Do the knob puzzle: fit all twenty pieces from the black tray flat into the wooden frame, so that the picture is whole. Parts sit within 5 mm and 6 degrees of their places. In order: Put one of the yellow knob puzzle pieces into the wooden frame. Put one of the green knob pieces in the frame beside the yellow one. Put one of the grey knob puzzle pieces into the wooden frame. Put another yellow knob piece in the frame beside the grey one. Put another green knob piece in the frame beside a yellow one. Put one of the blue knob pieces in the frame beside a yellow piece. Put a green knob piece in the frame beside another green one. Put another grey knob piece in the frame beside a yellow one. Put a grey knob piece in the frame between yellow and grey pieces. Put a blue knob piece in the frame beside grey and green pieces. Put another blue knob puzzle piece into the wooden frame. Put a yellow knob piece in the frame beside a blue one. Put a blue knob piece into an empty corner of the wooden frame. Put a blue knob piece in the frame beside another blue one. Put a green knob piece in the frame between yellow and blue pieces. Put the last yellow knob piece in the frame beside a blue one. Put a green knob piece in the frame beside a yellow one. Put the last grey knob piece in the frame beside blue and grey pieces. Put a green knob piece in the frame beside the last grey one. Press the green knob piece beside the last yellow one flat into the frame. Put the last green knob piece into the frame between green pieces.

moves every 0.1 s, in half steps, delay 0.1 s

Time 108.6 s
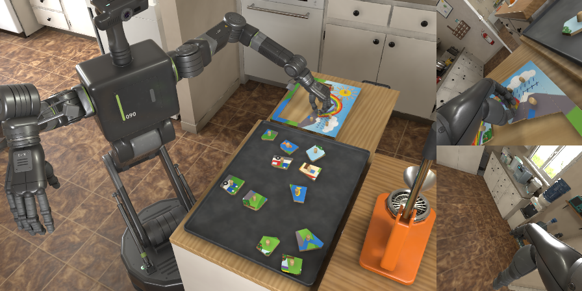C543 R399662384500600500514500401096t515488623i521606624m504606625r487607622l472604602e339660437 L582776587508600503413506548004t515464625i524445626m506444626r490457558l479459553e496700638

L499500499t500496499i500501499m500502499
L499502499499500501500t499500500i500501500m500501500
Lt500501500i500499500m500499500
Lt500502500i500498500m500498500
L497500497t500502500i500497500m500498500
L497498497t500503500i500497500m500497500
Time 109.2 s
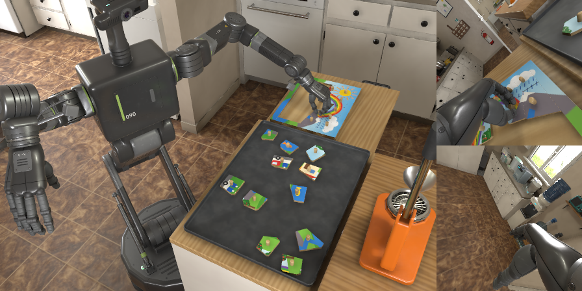C543 R399662384500600500514500401096t515488623i521606624m504606625r487607622l472604602e339660437 L582776587507600502412505548007t515465625i524444625m506442626r490457558l479459553e497700638

L499488499t500509500i500491500m500491499r500502502l500500502
L500476497t500512499i500490500m500491499r500502504l500500503
L498458489500502500500t500507500m500494500r500500504l500501503e493494504
L494446473500506503500t500501500r500500504l500500503e493492504
L486444442500512506500l500500502e511490495
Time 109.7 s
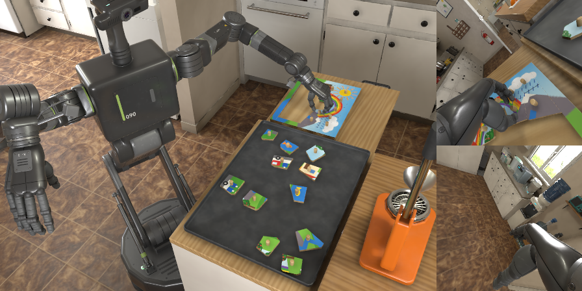C543 R399662384500600500514500401096t515488623i521606624m504606625r487607622l472604602e339660437 L581771586507600502413505549029t515476624i524433625m507432625r490459562l478460556e496699638

L480452409500518508500r500500502l500500502e530490483
L475462383498522510500r500500502e546490473
L471472373498524510500e552498465
L470474366498526504500l501501501
L467486366500526503500r500501501
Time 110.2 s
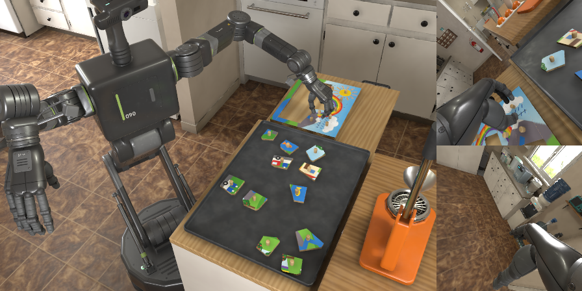C543 R399661384500600500514500401096t515488623i521606624m504606625r487607622l472604602e339660437 L576761564501600500421501561027t515474624i524432626m507432626r490459565l478460558e503697634

L470488366500526500500
L471496373500526500500
L474504390500522500500
L476510410500518500500
L485518443
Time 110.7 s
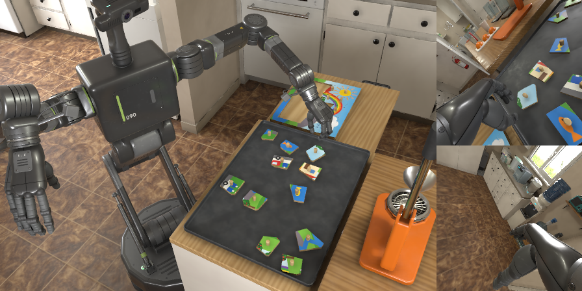C543 R400662384500600500514500401096t515488623i521606624m504606625r487607622l472604602e340660437 L568760530500600501438499578027t515474624i524432626m507432626r490460566l479461559e521695617

L492522471499506499500
L496518490
L497512497
hold
hold
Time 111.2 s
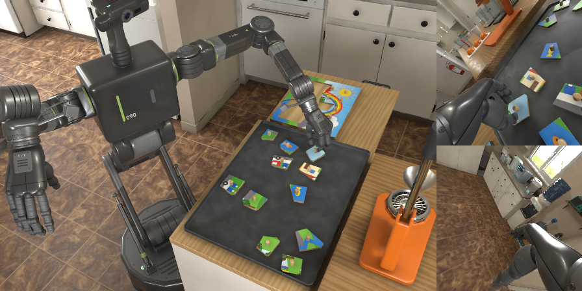C543 R400662384500600500514500401096t515488623i521606624m504606625r487607622l472604602e340660437 L567765524500600501441500581027t515474624i524432626m507432626r490460566l479461559e523695614

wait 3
L499498501
hold
L499498501
hold
hold
L497504500t500495500i500506500m500506500
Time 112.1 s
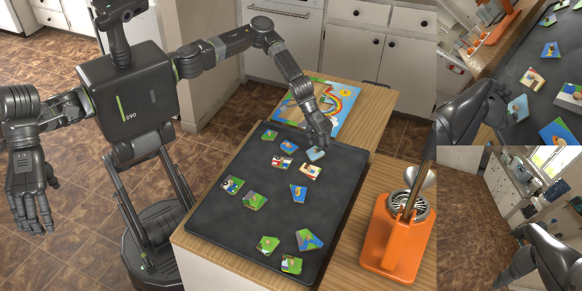C543 R400662384500600500514500401096t515488623i521606624m504606625r487607622l472604602e340660437 L567765525500600500441500581027t515474624i524432626m507432626r490460566l479461559e523695614

L497512500499500501500
L499518499t500495500i500506500m500506500
L499518499t500496500i500506500m500506500
L499514499t500496500i500506500m500506500
Lt500496500i500506500m500506500
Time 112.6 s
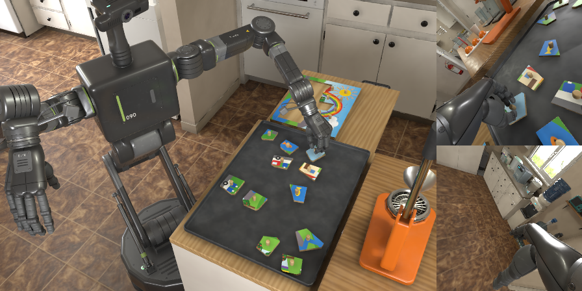C543 R400662384500600500514500401096t515488623i521606624m504606625r487607622l472604602e340660437 L567769525499600500441500581010t515467624i524442626m507441626r490460566l479461559e524695613

L500500500t500495500i500506500m500506500
Lt500499500i499505500m500502499
Lt500495498i499502499m500503498r500500499
L497498500t501492497i499502498m499504497r500500497l500500497
L497486500t501494498i499501499m499502499l501500497
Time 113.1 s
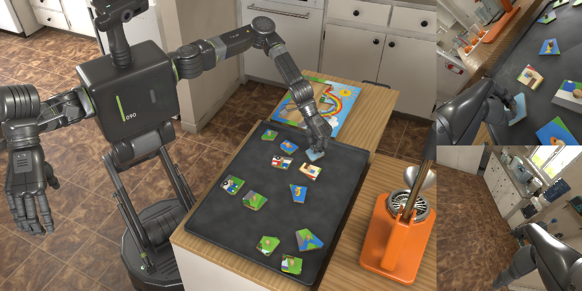C543 R399662384500600500514500401096t515488623i521606624m504606625r487607622l472604602e340660437 L567769525499600500441500581005t515466624i524446626m507444626r490460565l479461559e524695613

L499472501500498500500t500495499i499502499r500500497
L502454511500490500500t500496499m500502499r500500497l500499498
L506446527500478500500
Re499500499 L511454553500458500500e469508537
L518470574500440500500r500499499l501500499e465512541
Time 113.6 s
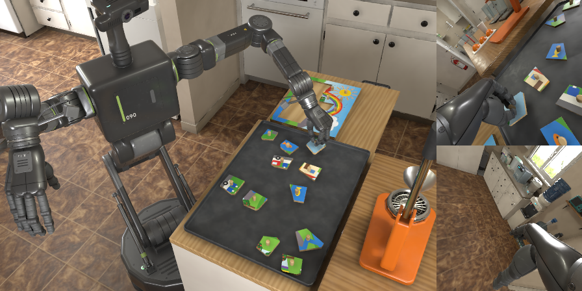C543 R400662383500600500514500401096t515488623i521606624m504606625r487607622l472604602e340660437 L568761528500600500433500574005t515465624i524445626m506444625r490460561l478460555e522695616

L523484594500424500500e463512540
L525496603503418500500m500503499r500499499e468508533
L526500607503412500500t499494499r500499499e474504527
L526502607500412500500t499494498i500503499r500499498l500499499e483502516
L528506606500412500500e488502514
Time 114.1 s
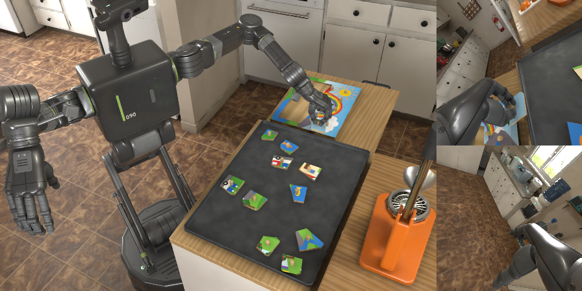C543 R399662384500600500514500401096t515488623i521606624m504606625r487607622l472604602e340660437 L574758553500600499401500515005t515465624i524445626m506444626r490459560l479460554e513697625

L528512606503414500500t500494498m500504498r500499498l500499499e497504506
L527514604503414500500l500500499e504502499
L527514604503414500500e509502495
L528514606501412501500e512500489
Re499502499 L527516604501414501500e516502485
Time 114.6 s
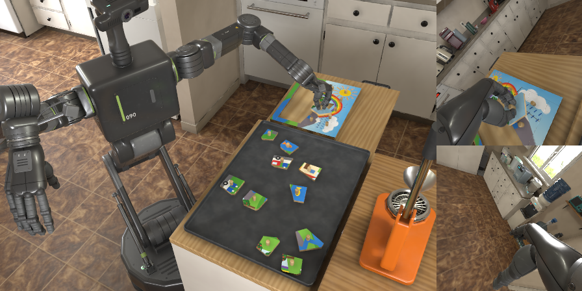C543 R399662384500600500514500401096t515488623i521606624m504606625r487607622l472604602e340660437 L581762580500600499418500443005t515464624i524445626m506444626r490458558l478459552e512698627

L523520594501422501500e520500481
Re494496503 L520528580503432500500e525498480
L514536556503454500500
L509534530501474499500
L502528511
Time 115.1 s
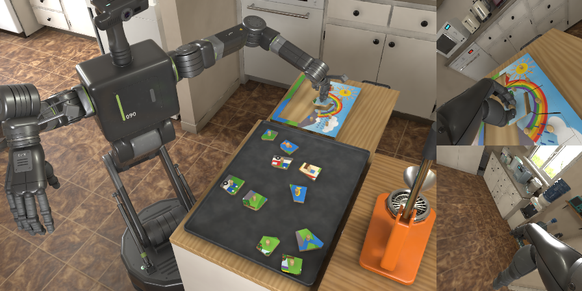C543 R400662384500600500514500401096t515488623i521606624m504606625r487607622l472604602e339660437 L587769600500600499462500408005t515464624i524445626m506444626r490458558l478459552e516698622

L499516501500496500500
hold
hold
hold
L500500500503502500500
L504502499506506500500
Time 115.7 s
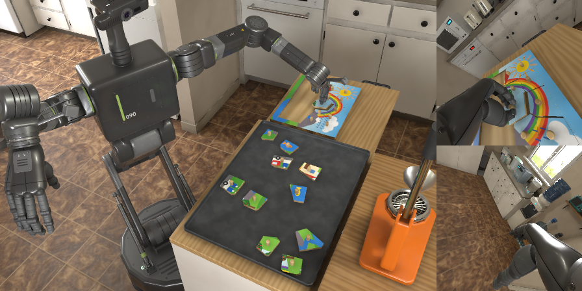C543 R399662384500600500514500401096t515488623i521606624m504606625r487607622l472604602e339660437 L587772600500600500465500406005t515464624i524445626m506444626r490458558l478459552e517698621

L504504499507508499500
L501502499
hold
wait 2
L501498499501502499500
L503500497501504499500
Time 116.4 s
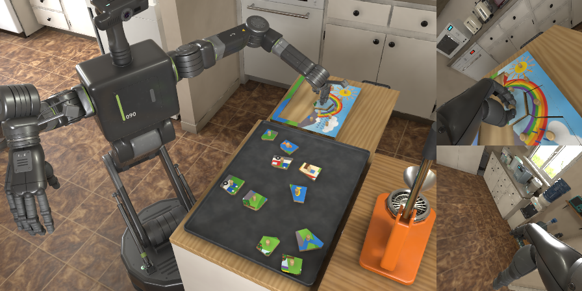C543 R399662384500600500514500401096t515488623i521606624m504606625r487607622l472604602e339660437 L588773601501600503461503408005t515464624i524445626m506444626r490458558l478459552e518697620

L503500497
L501500499
L499502499
L499504499
L501506499501498499500
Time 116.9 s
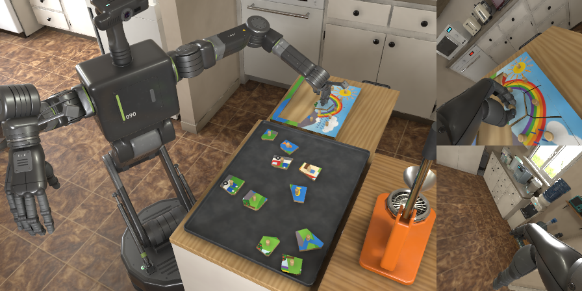C543 R400662384500600500514500401096t515488623i521606624m504606625r487607622l472604602e339660437 L589774600501600504460504409005t515465624i524445626m506444626r490458558l478459552e519697619

L506506497
L504504496500498500500
hold
hold
L500500497497498500500t501496499m500503499
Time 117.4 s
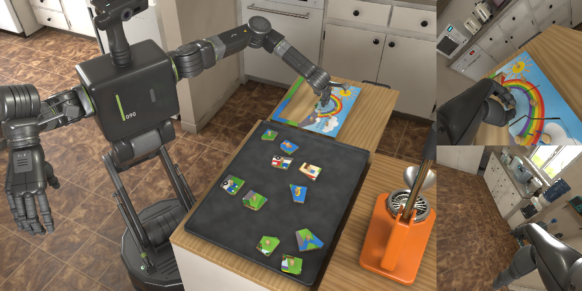C543 R399662384500600500514500401096t515488623i521606624m504606625r487607622l472604602e339660437 L589776600501600504461504408004t515464624i524446625m506444626r490458558l478459552e520697618

L500502497t500499500i500501500m500501500
L502502496497498500500t500501500i500499500m500499500
Lt500501500i500498500m500499500
Lt500502500i500497500m500499500
L500496497t500503500i500497500m500498500
